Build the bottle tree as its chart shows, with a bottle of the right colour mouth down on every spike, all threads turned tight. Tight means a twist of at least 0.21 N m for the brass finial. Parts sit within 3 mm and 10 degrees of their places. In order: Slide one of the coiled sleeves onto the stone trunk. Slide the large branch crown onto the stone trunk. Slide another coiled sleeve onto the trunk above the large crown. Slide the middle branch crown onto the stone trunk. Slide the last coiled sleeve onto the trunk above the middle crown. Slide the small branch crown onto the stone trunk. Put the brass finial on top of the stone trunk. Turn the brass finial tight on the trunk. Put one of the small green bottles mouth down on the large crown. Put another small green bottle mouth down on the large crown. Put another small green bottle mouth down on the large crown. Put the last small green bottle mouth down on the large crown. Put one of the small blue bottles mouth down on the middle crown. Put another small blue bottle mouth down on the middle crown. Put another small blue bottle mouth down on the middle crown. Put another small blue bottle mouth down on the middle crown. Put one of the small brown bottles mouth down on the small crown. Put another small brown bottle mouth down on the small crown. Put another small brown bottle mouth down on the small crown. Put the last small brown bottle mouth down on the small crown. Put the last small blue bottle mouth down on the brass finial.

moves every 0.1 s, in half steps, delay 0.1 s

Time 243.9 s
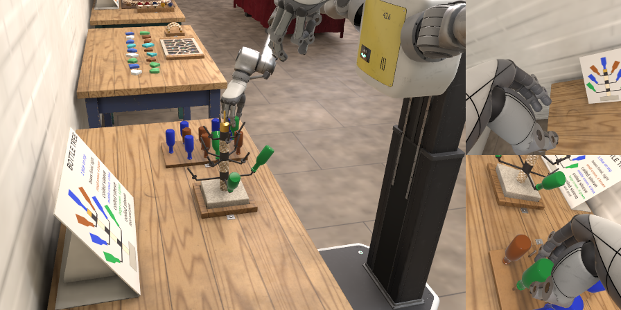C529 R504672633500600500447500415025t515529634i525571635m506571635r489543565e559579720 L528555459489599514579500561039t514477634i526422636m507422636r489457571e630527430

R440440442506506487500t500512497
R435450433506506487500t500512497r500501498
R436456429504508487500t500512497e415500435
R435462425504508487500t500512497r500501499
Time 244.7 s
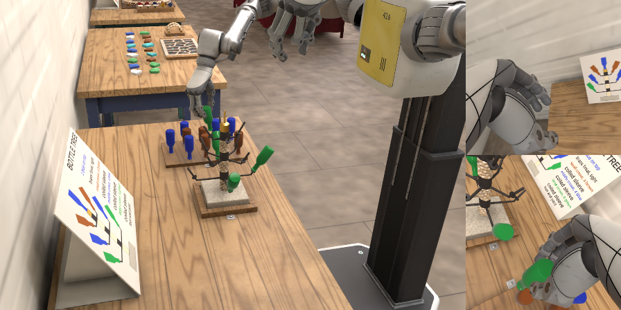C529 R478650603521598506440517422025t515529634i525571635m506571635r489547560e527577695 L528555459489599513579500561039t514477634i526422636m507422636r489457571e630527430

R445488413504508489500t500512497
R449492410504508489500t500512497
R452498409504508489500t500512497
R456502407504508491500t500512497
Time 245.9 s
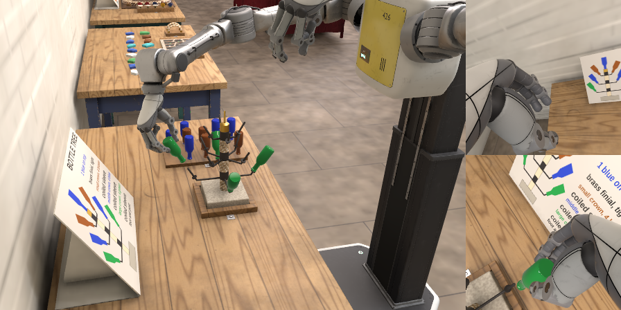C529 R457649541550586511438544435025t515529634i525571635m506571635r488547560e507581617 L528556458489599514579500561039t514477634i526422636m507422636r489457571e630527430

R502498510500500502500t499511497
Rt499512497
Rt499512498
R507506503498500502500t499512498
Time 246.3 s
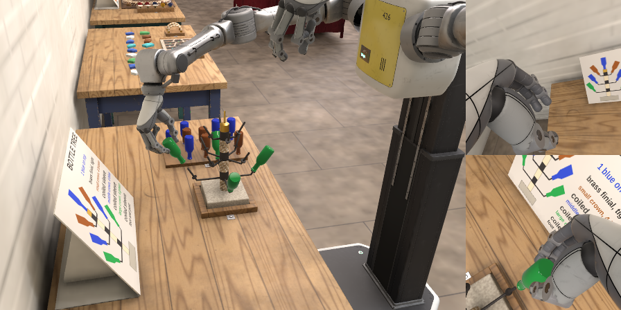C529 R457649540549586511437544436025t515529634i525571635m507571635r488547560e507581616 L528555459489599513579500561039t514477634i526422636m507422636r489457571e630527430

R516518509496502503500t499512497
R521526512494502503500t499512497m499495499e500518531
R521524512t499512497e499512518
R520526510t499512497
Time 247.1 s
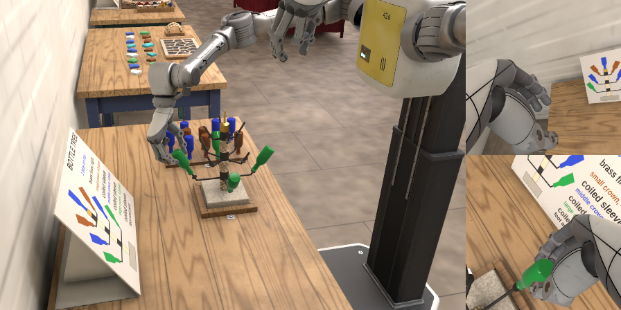C529 R462659542548588508436541435025t515529634i525571635m507571635r488547560e507587625 L528556459489598514579500561039t514477634i526422636m507422636r489457571e630527430

Rt498512497
R505500503500500498500t498512497
Rt498512497
Rt498512497
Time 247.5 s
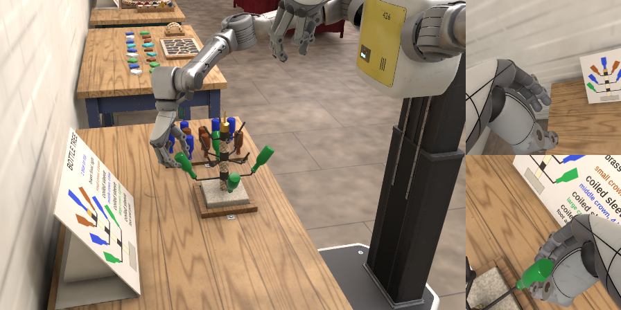C529 R464662543548587508436541435025t515529634i525571635m507571635r488547560e508588626 L528555459489598514579500561039t514477634i526422636m507422636r489457571e630527430

Rt499506498i500497499m500498499
R501498504t500499500i500499500m500500501
R501496504i500501500m500501500
hold
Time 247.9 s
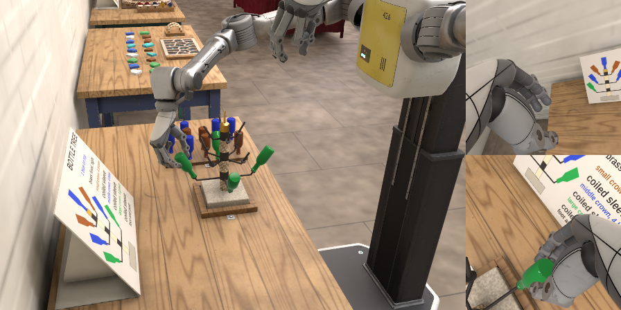C529 R464662543548587508436542435027t515528634i526571635m507571635r488547560e508588626 L528556459489598514579500561039t514477634i526422636m507422636r489457571e630527430

R500492502t500499500i500501500m500501500
R494484501i500501500m500501500
R484462503498500502500t500497500i500503500m500503500
R469436506499498506500t499495500i500506500m500507500r500498504
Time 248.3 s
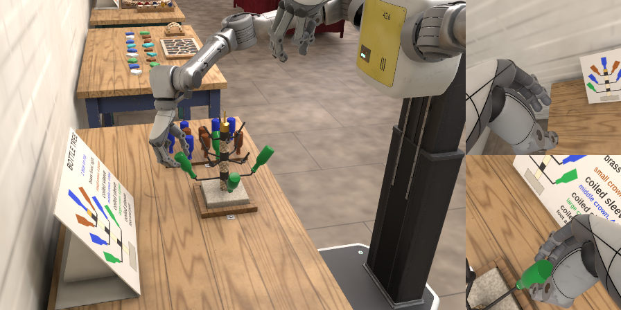C529 R463660542548587508436542435030t515527634i526573636m507573636r488547560e507587625 L528556459489598514579500561039t514477634i526422636m507422636r489457571e630527430

R469436528498494511500t499494500i500507500m500507500r501497507
R486462566495490515500r501497507e494480574
R499490594493488520500t500498500r500499506e500496610
R511512604493488520500r500500504e512508618
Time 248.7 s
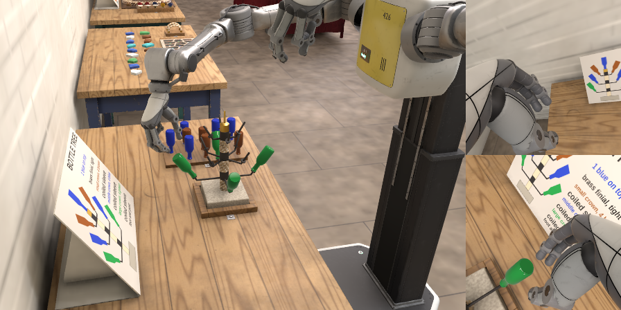C529 R457650549541591508436535432043t514521634i526580636m507580636r489544567e506581634 L528556458489598514579500561039t514477634i526422636m507422636r489457571e630527430

R520526604493490518500r500500503e522514616
R523532600493490518500e529516609
R522532598493488518500
R521530600493488520500
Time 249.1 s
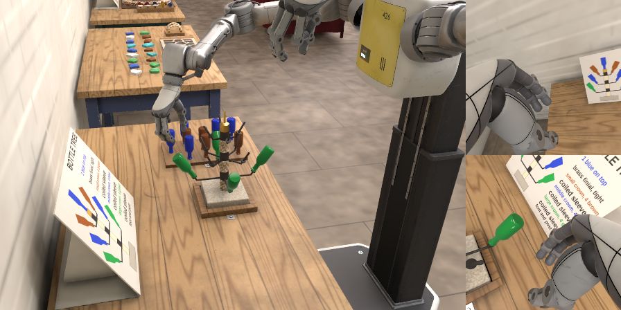C529 R459654571526596506438521425044t514521634i526581636m507581636r489544571e510583660 L528555459489598514579500561039t514477634i526422636m507422636r489457571e630527430

R519528600493488520500
R519526602493488518500
R517524603495490517500
R515522603495490517500
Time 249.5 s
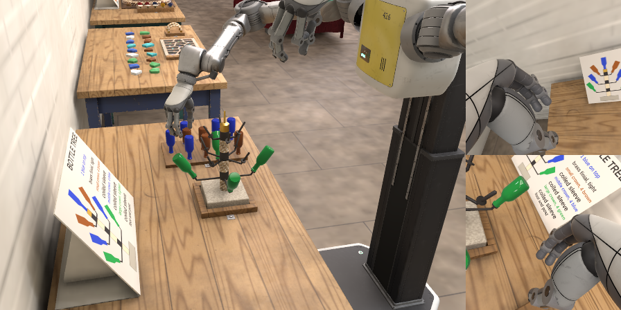C529 R463661592510599503443508418044t514521634i526581636m507581636r489544571e520586683 L528556459489598514579500561039t514477634i526422636m507422636r489457571e630527430

R511516579494492513500
R505506538497496507500
hold
hold
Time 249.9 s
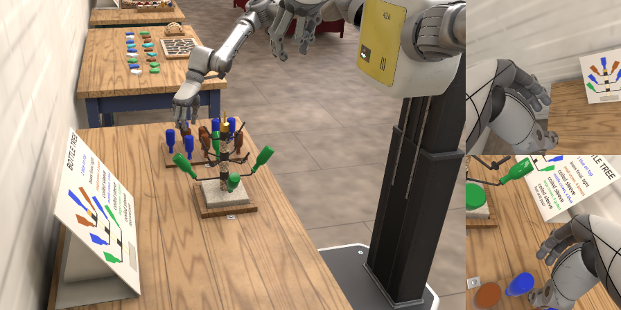C529 R464664609500600500447500415044t514521634i526581636m507581636r489544571e529586695 L528555459489599514579500561039t514477634i526422636m507422636r489457571e630527430

hold
hold
R504540501e496518489
R502580500t500502500i500498500m500497500
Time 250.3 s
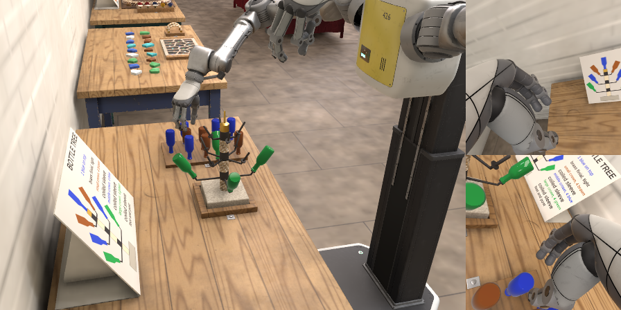C529 R464664608500600500447500415044t514521634i526581636m507581636r489544571e529585695 L528556459490599514579500561039t514477634i526422636m507422636r489457571e630527430

R502576500t501506500i500494500m500494500
R502548500
R502522500t501505500i500494500m500494500
R504506501t501504500i500494500m500494500
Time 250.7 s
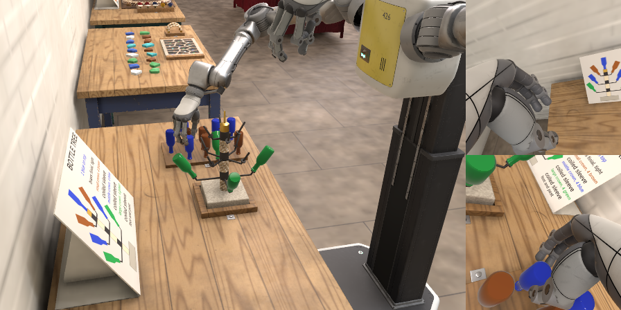C529 R464678608500600500447500415034t514525634i526576636m507575636r489544571e529593692 L528556459490599514579500561039t514477634i526422636m507422636r489457571e630527430

Rt501504500i500494500m500494500
Rt500501500i500494500m500494500
Rt500504499i500498499m500498499
Rt501509498i499498499m500498498r500500498
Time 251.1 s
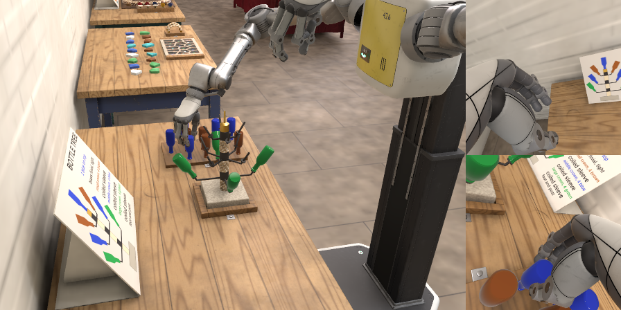C529 R464679608500600500447500415027t515527635i526570636m507570636r489544571e529594691 L528555459489598514579500561039t514477634i526422636m507422636r489457571e630527430

Rt501515496i499497498m500497497r500500497
Rt501513497i499495499m500495498r500500497
R502492502t501512497i499493498m500493498r500500497
R502462502t501511497r500500497
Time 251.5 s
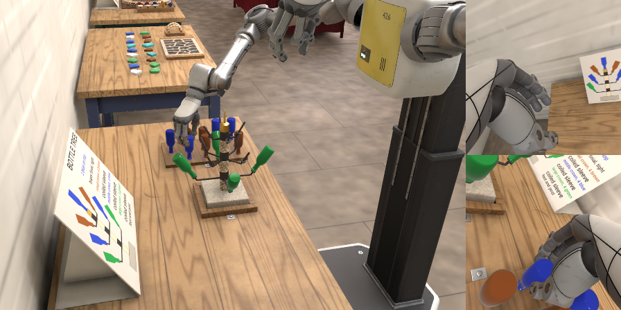C529 R464680608500600500447500415025t515529634i526571635m507571635r489544568e529594691 L528556459489599514579500561039t514477634i526422636m507422636r489457571e630527430

R504430499500498500500t501511498r500500497
R511410492502492502500t501512498m499494498r500501497
R517404483507484503500t501512498r500501497
R529408470511480504500t501512497i499494499r500501497
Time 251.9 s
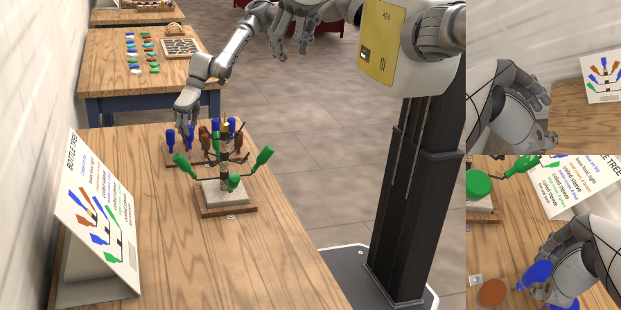C529 R465667607499600501449500414025t515528634i526570635m507570635r489544564e529586694 L528555459489599514579500561039t514477634i526422636m507422636r489457571e630527430

R541414460511476506500t501512497r500501497
R552424454511474506500t501512497
R559430448513476504500t501512497r500501499
R567438445513476504500t501512497e474466472
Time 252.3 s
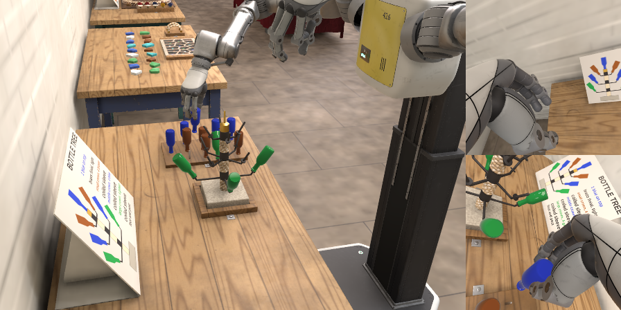C529 R472648600493599508464505407025t515529634i526570636m506570635r489545561e526576694 L528556459489599514579500561039t514477634i526422636m507422636r489457571e630527430

R573446444511474504500t501512497e474466470
R577454443511474504500t500512497
R581462442513476504500t500512497
R582470440513476506500t500512497
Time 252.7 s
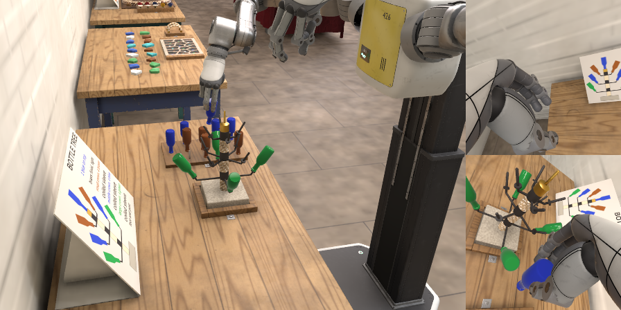C529 R487637588487598516482513403025t515529634i526570636m506570635r489546560e521569688 L528556459490599514579500561039t514477634i526422636m507422636r489457571e630527430

R584478439511474506500t500512497
R586484437511476504500t500512497
R586490437511476504500t500512497
R581496434511476504500t500512497
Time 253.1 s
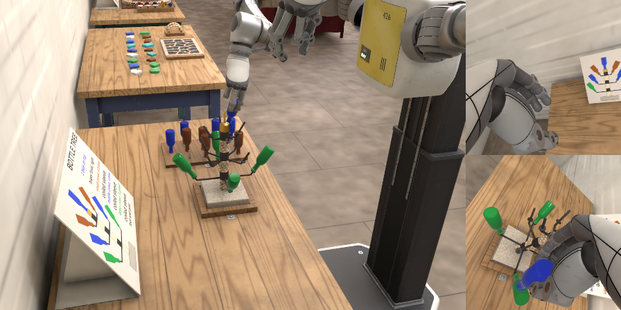C529 R505631575479595522499522402025t515529634i526570636m506570635r489546560e514569676 L528556459489599514579500561039t514477634i526422636m507422636r489457571e630527430

R574502429511476506500t500512497
R567506424511474506500t500512497
R558506418511474504500t500512497
R540504409511476506500t500512497e482486371
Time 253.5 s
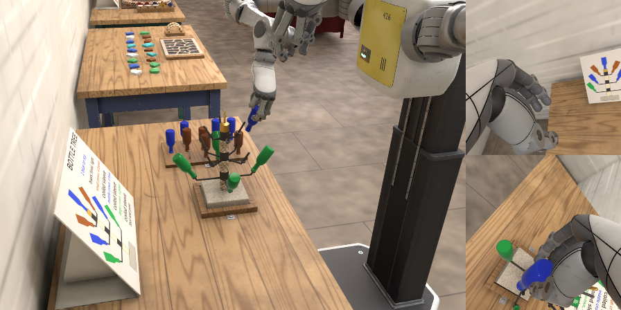C529 R521632559470592525516531406025t515529634i526570636m506570635r489546560e506570654 L528556459489599514579500561039t514477634i526422636m507422636r489457571e630527430

R521500405511476506500t500512497e491482376
R504496402511476506500t500512497e500482382
R491492410509476504500t500512497e506478401
R494492448505484503500t500512497
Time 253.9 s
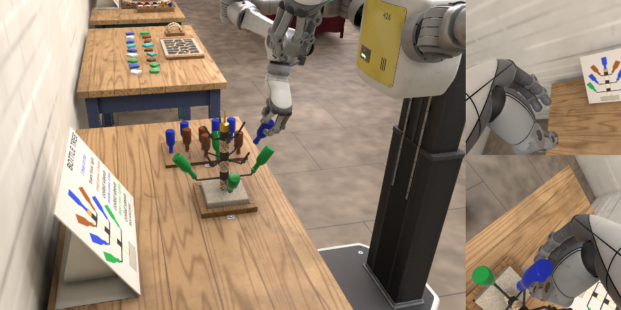C529 R526632538461588528531541414025t515529634i526570636m506570635r489546560e504567626 L528556459489599514579500561039t514477634i526422636m507422636r489457571e630527430

R499494486t499512497
Rt499512497
Rt499512497
Rt499512497
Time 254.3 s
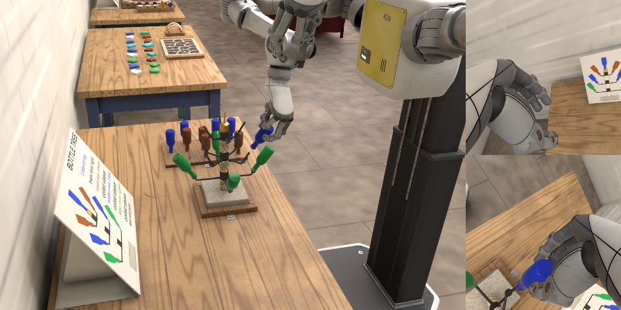C529 R525632531458586527537544418025t515529634i526570636m506570635r489546560e505564618 L528556459489598514579500561039t514477634i526422636m507422636r489457571e630527430

Rt499512497m500495498
R496506503498500498500t499512497
R488518510497502494500t499512497
R485526517t499512497
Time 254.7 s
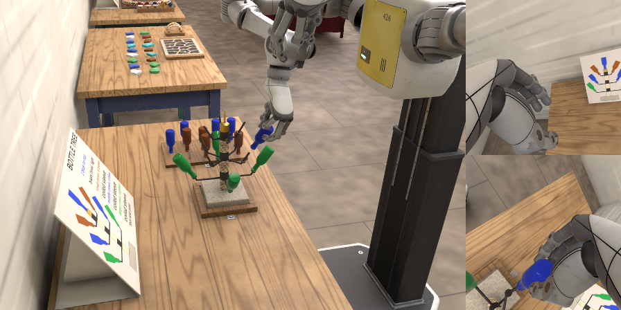C529 R525632530458587527537543418025t515529634i526570636m506570635r489546560e505565619 L528556459489598514579500561039t514477634i526422636m507422636r489457571e630527430

R486526515498500498500t499512497
R486526513t499512497
R486532513t499512497
R486532513500500500500t499512497
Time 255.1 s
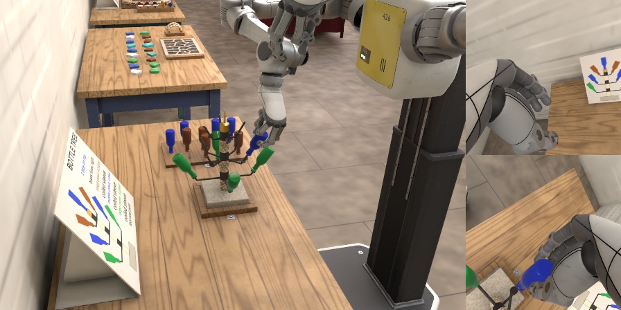C529 R521639533460588526537541417025t515529634i526571636m507570635r489546560e505570623 L528555459489599514579500561039t514477634i526422636m507422636r489457571e630527430

R488526510t499512497
R491516508t499512497
Rt499512497i499493498
Rt499512497
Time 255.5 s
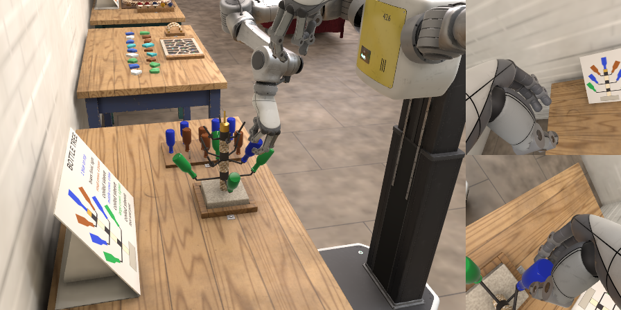C529 R518645535461588526537541417025t515529634i526571636m506570635r489546560e505574625 L528556459489598514579500561039t514477634i526422636m507422636r489457571e630527430

R503500504t499512497
Rt498512497
Rt499506499i500497499m500497499
R501496504t500501500i500501500m500500501
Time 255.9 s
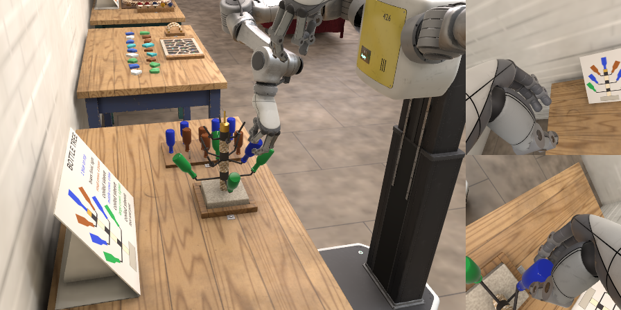C529 R518645535460588526537541417025t515529634i526570636m506570635r489546560e505574625 L528556459489598514579500561039t514477634i526422636m507422636r489457571e630527430

Rt500499500m500501500
R502498502
R506492499t500499500i500501500m500501499
R509480496t500499500m500501500
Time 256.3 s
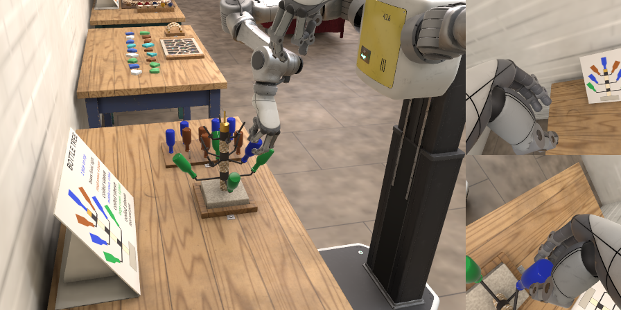C529 R518644535461588526537541417028t515527634i526572636m507571636r489546560e505574625 L528556459489598514579500561039t514477634i526422636m507422636r489457571e630527430

R516458499500500498500t500498500i500503500m500503500
R523428504499498496500t499495500i500506500m500507500r500499503
R518426531497496494500t499494500i500507500m500508500r500499506
R501452573496494491500t499496500r500499506
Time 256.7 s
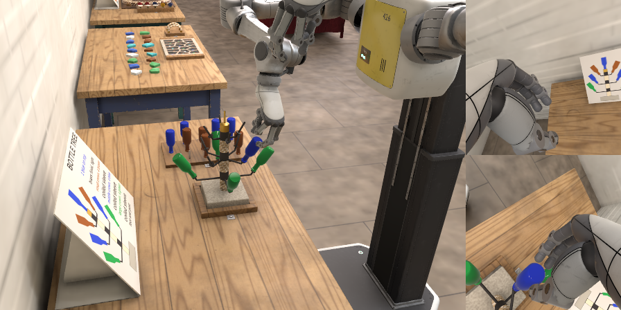C529 R521636534462589525538540417034t514525634i526575636m507575636r489546561e504568625 L528556459489598514579500561039t514477634i526422636m507422636r489457571e630527430

R489484604496494489500r500499506
R483506613493494487500r500499505
R480518612495494487500
R480526610496494489500e528498615
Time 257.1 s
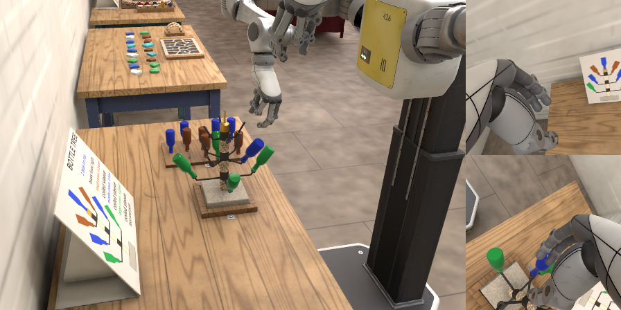C529 R520630553467592519545533417043t514521634i526580636m507581636r489544569e505566648 L528555459489598514579500561039t514477634i526422636m507422636r489457571e630527430

R481530607496494489500e535498611 Le498494500
R481532605496494489500
R479534606496494489500
R479538608496494489500
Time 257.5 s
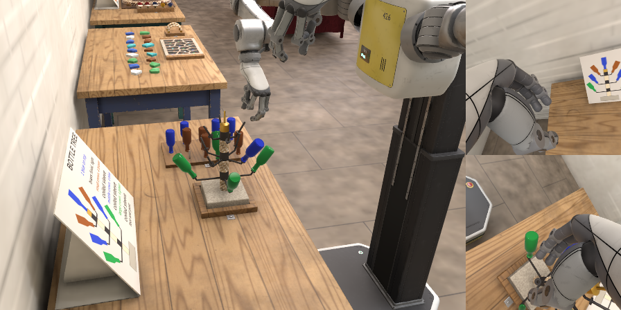C529 R515637576474596514552526419044t514521634i526581636m507581636r489544571e513566674 L528555459489598514579500561039t514477634i526422636m507422636r489457571e630527431

R481536603496494489500
R481538603496494489500
R480538601498494488500
R482540601498492488500
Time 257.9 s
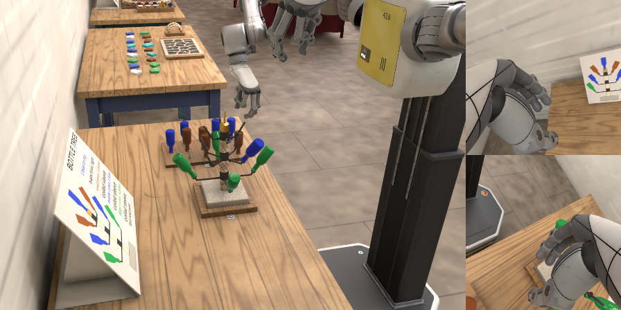C529 R511645599482598509558518420044t514521634i526581636m507581636r489544571e524566693 L528556459489598514579500561039t514477634i526422636m507422636r489457571e630527431

R482540601496492491500
R481538603496494491500e535498536
R481538603496494489500e527500525
R483538603496494489500
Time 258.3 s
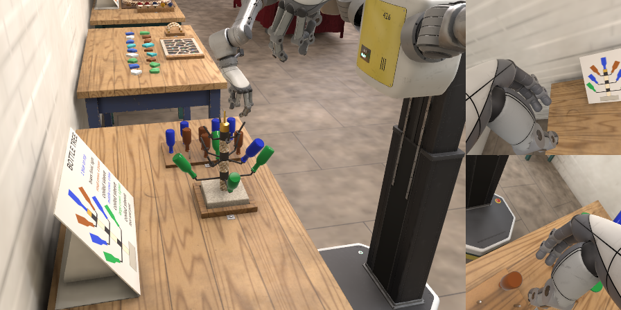C529 R506654621490599505563510423044t514521634i526581636m507581636r489544571e534565703 L528555459489598514579500561039t514477634i526422636m507422636r489457571e630527431

R482536601496492489500
R481534603498492488500
R486524580499494492500
R495510538
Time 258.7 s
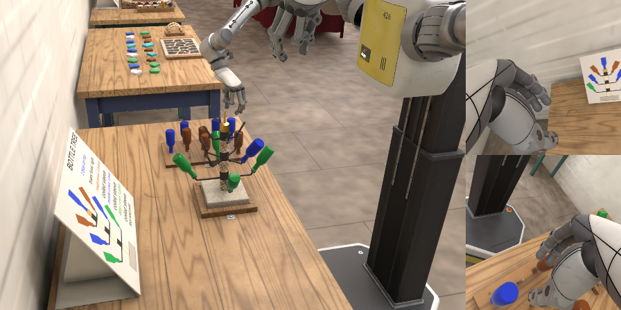C529 R502663643499600500567501426044t514521634i526581636m507581636r489544571e539568708 L528555459489598514579500561039t514477634i526422636m507422636r489457571e630527431

hold
hold
hold
hold
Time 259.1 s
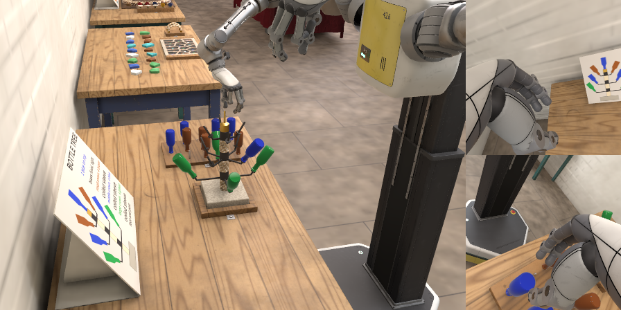C529 R501664648500600500568500427044t514521634i526581636m507581636r489544571e540568709 L528555459489599514579500561039t514477634i526422636m507422636r489457571e630526431

R502542498e485524486
R503580495t501503500i500497500m500498500e480546479
R504572497t501506500i500494500m500494500e485544483
R502546500t501506500i500493500e489532486
